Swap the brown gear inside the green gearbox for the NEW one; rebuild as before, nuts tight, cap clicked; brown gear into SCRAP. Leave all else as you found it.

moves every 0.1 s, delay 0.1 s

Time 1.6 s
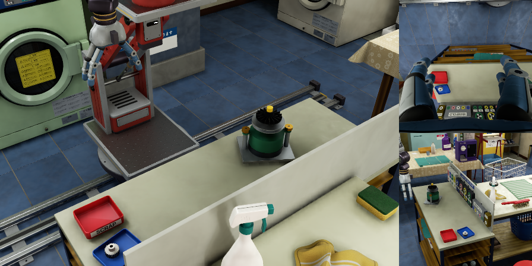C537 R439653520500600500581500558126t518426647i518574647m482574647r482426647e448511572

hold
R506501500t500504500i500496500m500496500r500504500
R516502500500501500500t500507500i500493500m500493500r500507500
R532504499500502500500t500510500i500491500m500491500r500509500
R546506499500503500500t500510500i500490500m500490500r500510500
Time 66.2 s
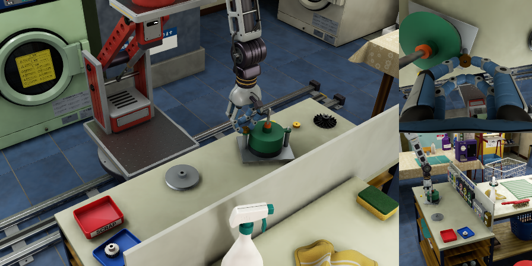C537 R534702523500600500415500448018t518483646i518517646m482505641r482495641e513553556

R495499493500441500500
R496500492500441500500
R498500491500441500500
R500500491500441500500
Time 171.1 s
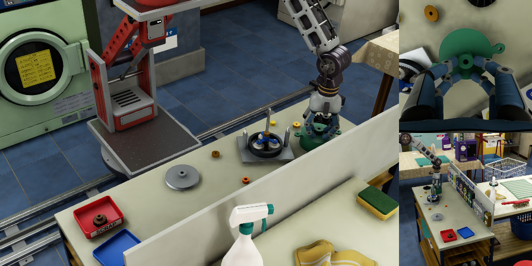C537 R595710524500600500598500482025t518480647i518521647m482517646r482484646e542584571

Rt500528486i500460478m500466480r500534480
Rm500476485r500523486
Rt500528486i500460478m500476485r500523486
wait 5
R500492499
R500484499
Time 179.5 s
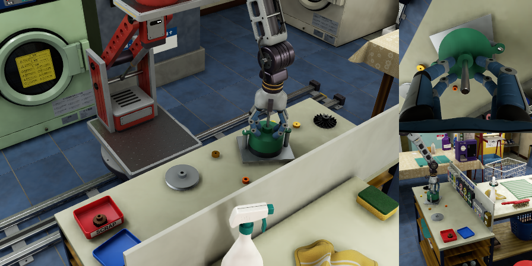C537 R552702516500600500598500482037t518474647i518527647m482526646r482474647e522560559

R500494500
R500483500
R500468500
R500454500
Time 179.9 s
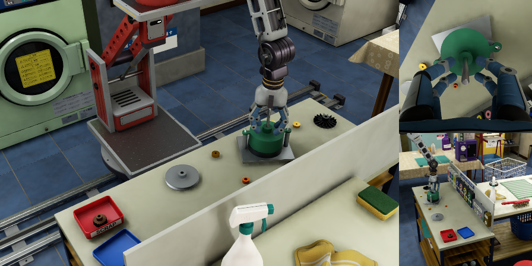C537 R552697516500600500598500482037t518474647i518527647m482526646r482474647e521557559

R498450500500499500500t500502500i500498500m500499500r500502500
R494458499500497500500t500506498i500492498m500493498r500508498
R484477497500492500500t500501500i500498500m500499500r500501500
R469498494500485500500
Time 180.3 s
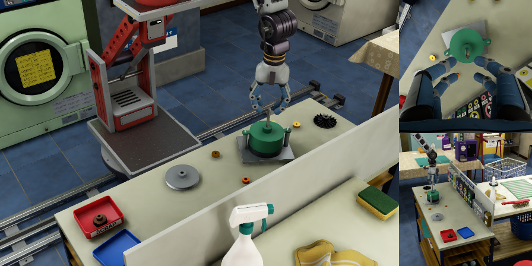C537 R550678516500600500599500486029t518478646i518523646m482523646r482478646e517543564

R456517491501480500500m500502501
R451529490500478500500i500501500
R452538491500478501500
R455544492500479501500
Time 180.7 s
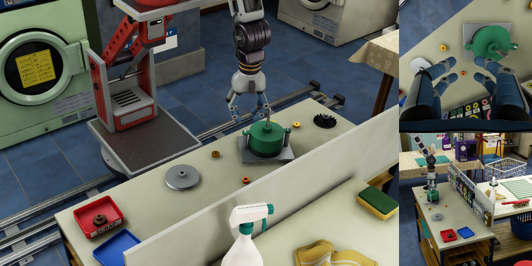C537 R532687512501600500599499515032t518476647i518524647m482525646r482476647e508543559

R462549493500482500500
R469552495499486500500
R479547497499490500500
R490535499500495500500
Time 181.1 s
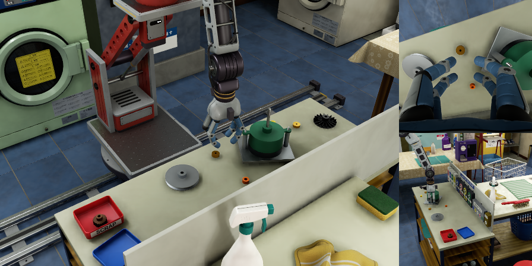C537 R517708510500600500592500539033t518476647i518524647m482525646r482475647e502557548

R497520499500498500500
R499509500
hold
hold
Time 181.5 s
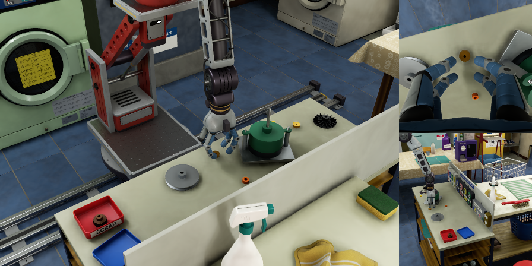C537 R515715509500600500591499542033t518476647i518524647m482525646r482475647e501566545

hold
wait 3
R500508500
R499516500
R499518500
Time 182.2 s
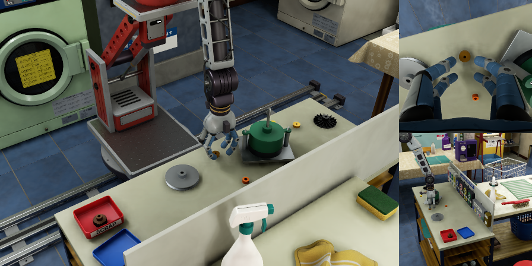C537 R515717509500600500591500541033t518476647i518524647m482525646r482475647e501567545

R500513500t500502500i500498500m500499500r500502500
R500507500t500506500i500495500m500495500r500505500
R500502500t500509500i500491500m500492500r500508500
Rt500505500i500495500m500490500
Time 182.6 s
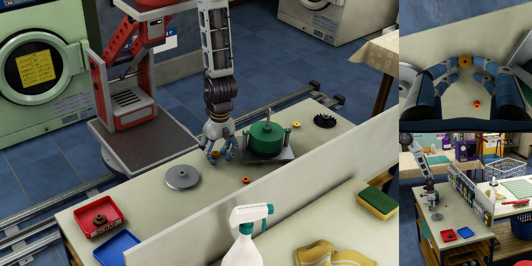C537 R515722509500600500591500541026t518479647i518521647m482522647r482478647e501572543

Rt500501500i500499500m500495500r500505500
Rm500495500r500505500
Rt500508497i500489496m500493497r500508497
Rt500515494i500479492m500484493r500516493
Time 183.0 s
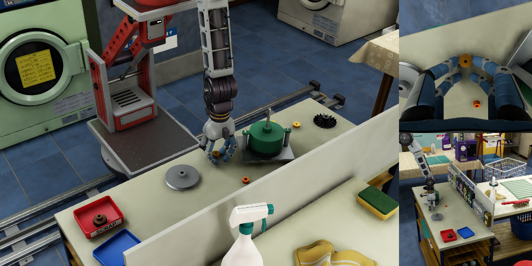C537 R515722509500600500591500541023t518481647i518520647m482514646r482485647e501572543

Rt500519492i500473488m500480489r500521489
Rm500485492r500515492
Rt500519493
R500499500t500519492
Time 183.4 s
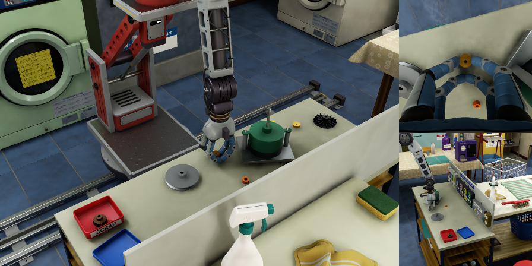C537 R515722509500600500591500541019t518483646i518518646m482505642r482494642e501572543

R500494500t500518492
R501486500
R503473500
R507462501
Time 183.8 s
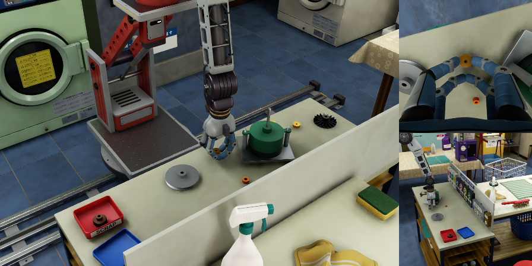C537 R515718509500600500591500541019t518483647i518518646m482505642r482494642e501569544

R518456503
R530457505t500513495i500474488
R541468507500500501500
R545482508
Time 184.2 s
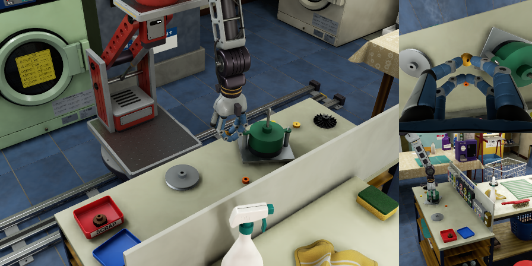C537 R525700511500600500591500541013t518488645i518517647m482505642r482494642e504555550

R537494506
R524499504
R512501502
hold
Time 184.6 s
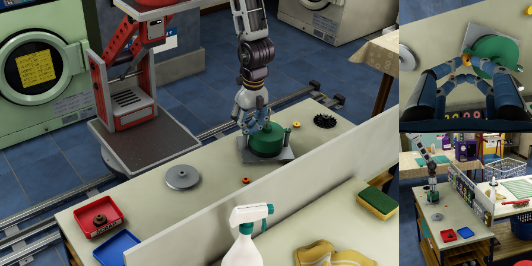C537 R538698513499600500591501541013t518488645i518517647m482505642r482494642e513554556

R500500500500501499500
Ri500473486
hold
hold
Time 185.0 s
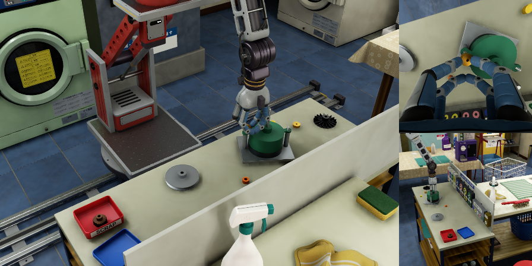C537 R539698513500600500591500541013t518488645i518517647m482505642r482494642e513554556

hold
R499494500
R495490499
R483494497
R472504495
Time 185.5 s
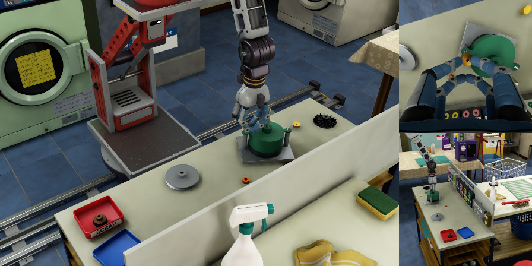C537 R538695513500600500591500541013t518488645i518517647m482505642r482494642e513552556

R466513494500499500500
R466520494
R469525494
R472529496500500501500
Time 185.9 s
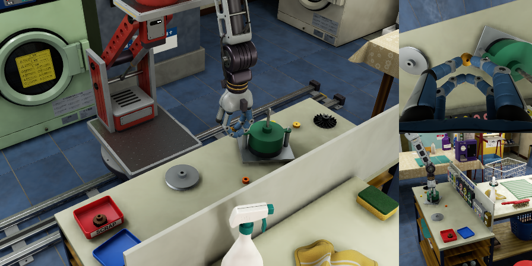C537 R525700511500600500591500541013t518488645i518517647m482505642r482494642e505554551

R479533497
R486534498
R493529499
R497521499
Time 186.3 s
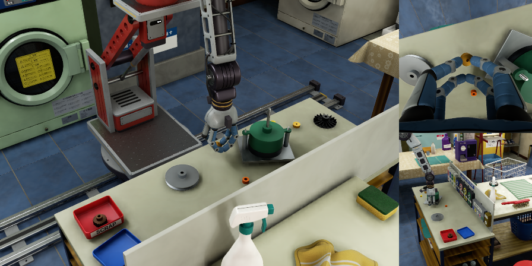C537 R516714510500600500591500542013t518488645i518517647m482505642r482494642e501564545

R500511500
Rt500511495i500472485
hold
hold
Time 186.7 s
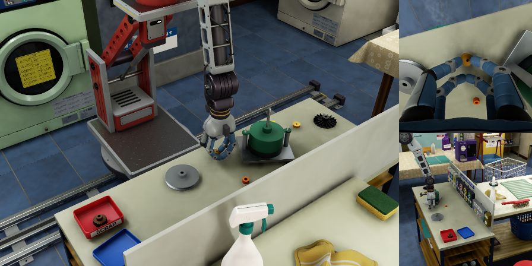C537 R515719509500600500591500541013t518488645i518517647m482505642r482494642e501569544

R500500500
R500502500
R500505500
R500506500
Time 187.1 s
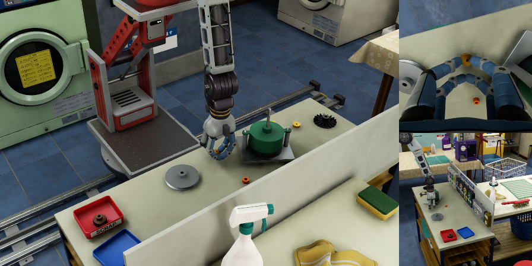C537 R515720509500600500591500541013t518487645i518516647m482505642r482494642e502570544

R500505499
R500500500
hold
hold
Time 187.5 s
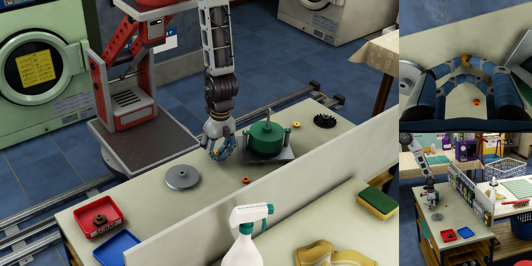C537 R515720509500600500591500542013t518486645i518516647m482505642r482494642e502571544

hold
hold
hold
R500500499t500507498i500486494m500494497r500506497
Rt500501500i500500499m500499500r500501500
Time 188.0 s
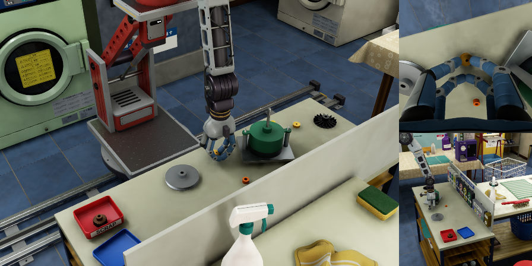C537 R515721509500600500591500541013t518486645i518516647m482505642r482494642e502570544

Rt500499500i500501500m500501500r500499500
Ri500501500
Rt500499500i500501500m500501500r500499500
Rt500498500
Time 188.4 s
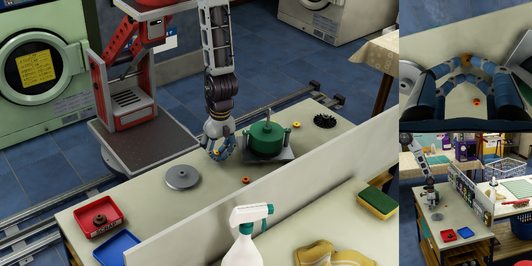C537 R515720509500600500591500541016t518485646i518517647m482507643r482493643e502570544

Rt500494500i500505500m500505500r500495500
Rt500492500i500508500m500512502r500488502
Rt500494501i500506500m500514503r500487503
Rt500496501m500511503r500489503
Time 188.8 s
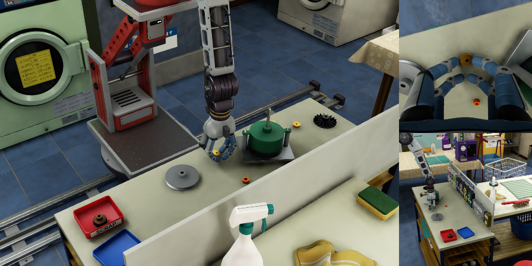C537 R515721509500600500591500541026t518480646i518521646m482512643r482488643e502571544

R500499500m500507502
R500494500r500496501
R500489500
R500487500
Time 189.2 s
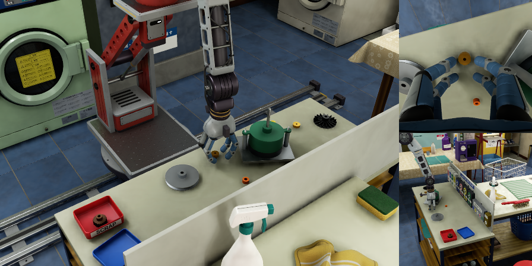C537 R515720509500600500591500541032t518476647i518524647m482523646r482477646e502570544

R500489501
R500493501
R500498500
hold
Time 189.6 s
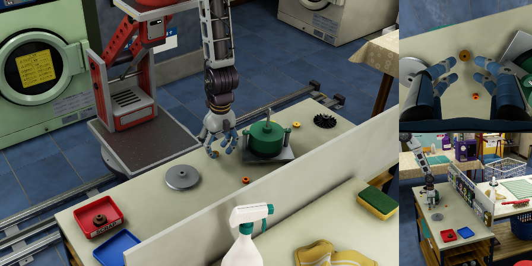C537 R515715510500600500591500541033t518476647i518524647m482524646r482476646e501565545

hold
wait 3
R499508500
R498516500
R498518501
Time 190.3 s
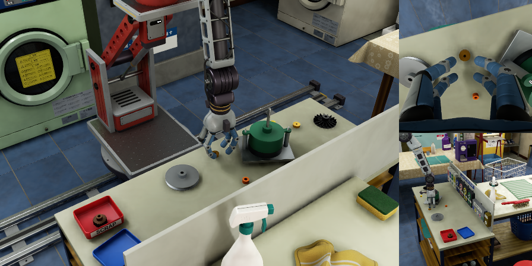C537 R515716509500600500591500541033t518476647i518525647m482524646r482476646e501567545

R499513501t500502500i500498500m500499500r500501500
R500508500t500505500i500495500m500495500r500505500
Rt500508500i500492500m500492500r500508500
Rt500505500m500491500r500510500
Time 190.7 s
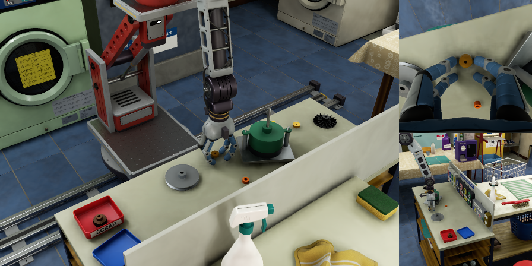C537 R514722510500600500591500541029t518478647i518523647m482522646r482477646e501572543

Ri500495500m500496500r500505500
Ri500498499
Rt500505498i500494497m500497498r500503498
Rt500508497i500490496m500493497r500506497
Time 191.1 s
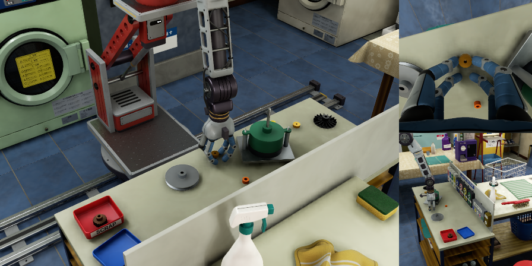C537 R514722509500600500591500541022t518481647i518519647m482515646r482485646e501572543

hold
Rr500504499
hold
R500499500
